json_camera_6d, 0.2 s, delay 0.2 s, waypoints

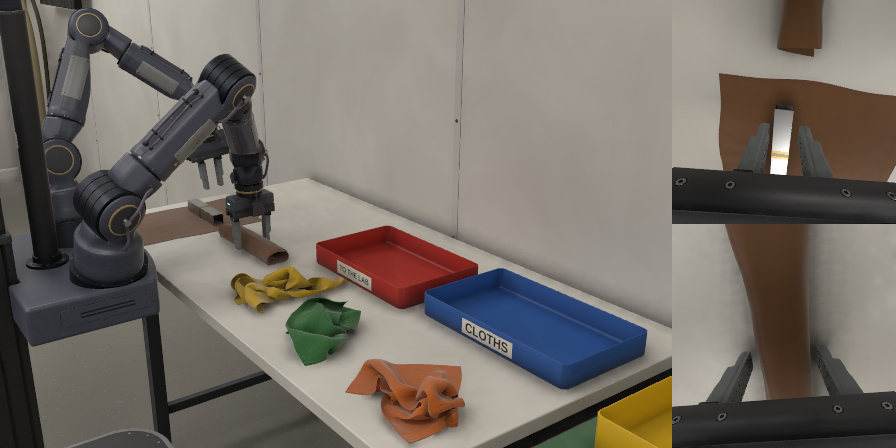R -207 42 1972, 2 94 33, 83 -20 52, 67. L -326 -109 2110, 10 92 38, -83 29 -48, 30. Base. Camera 1504, -2 -94 -33
{"right": {"position": [-0.207, 0.042, 1.972], "rotation": [-0.553, -0.263, 0.791, 0.833, -0.200, 0.516], "gripper": 0.067}, "left": {"position": [-0.326, -0.109, 2.110], "rotation": [0.550, 0.264, -0.792, -0.829, 0.286, -0.481], "gripper": 0.030}, "base": [0.000, 0.000, 0.000]}

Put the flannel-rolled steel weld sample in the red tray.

{"right": {"position": [-0.207, 0.042, 1.972], "rotation": [-0.553, -0.263, 0.791, 0.833, -0.208, 0.513], "gripper": 0.045}, "left": {"position": [-0.326, -0.109, 2.110], "rotation": [0.549, 0.263, -0.793, -0.829, 0.289, -0.479], "gripper": 0.030}, "base": [-0.001, 0.000, 0.000]}
